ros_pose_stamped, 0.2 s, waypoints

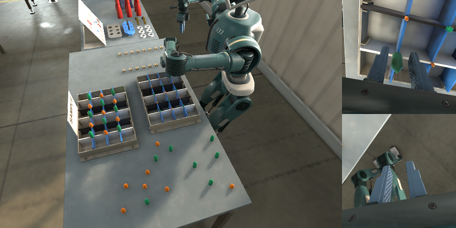R 267 -358 171, 0 0 -100, -38 -93 0, 24. L 361 14 88, 0 0 -100, 97 24 0, 32. Base. Camera 398 1015 898, -3 -65 -76, -100 4 0
right_pose: {position: {x: 0.2675, y: -0.3583, z: 0.1710}, orientation: {x: -0.981, y: 0.193, z: 0.002, w: 0.001}}
right_gripper: {position: 0.0236}
left_pose: {position: {x: 0.3611, y: 0.0135, z: 0.0881}, orientation: {x: -0.615, y: -0.788, z: -0.002, w: 0.001}}
left_gripper: {position: 0.0318}
base: {forward: 0.0000, left: 0.0000, turn_left: 0.000}

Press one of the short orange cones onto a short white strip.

right_pose: {position: {x: 0.2674, y: -0.3581, z: 0.1711}, orientation: {x: -0.981, y: 0.193, z: 0.001, w: 0.001}}
left_pose: {position: {x: 0.3639, y: 0.0571, z: 0.1040}, orientation: {x: -0.615, y: -0.788, z: -0.002, w: 0.001}}
base: {forward: 0.0000, left: 0.0001, turn_left: 0.000}
